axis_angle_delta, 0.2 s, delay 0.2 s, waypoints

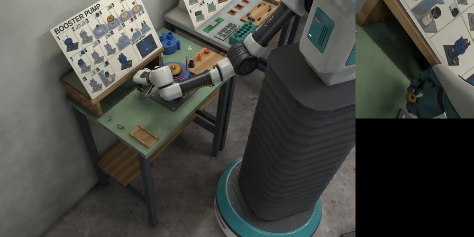R 544 -372 822, -12 -25 -96, 60 -79 13, 17, tips 13 27 125, 25 58 126, 7 61 125, -10 40 59, -21 41 53. Base. Camera 728 665 1898, -20 -60 -77, -95 31 0

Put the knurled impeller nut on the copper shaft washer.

position: -0.6 5.0 8.9; rotation: 0.19 -0.24 0.95 13.7; gripper: 0.2; thumb: 0.3 1.3 -0.3; index: -0.2 -0.7 -0.2; middle: 0.0 -0.4 -0.2; ring: 0.0 0.1 -0.2; little: 0.0 0.1 -0.2
base: 0.0 0.0 0.0
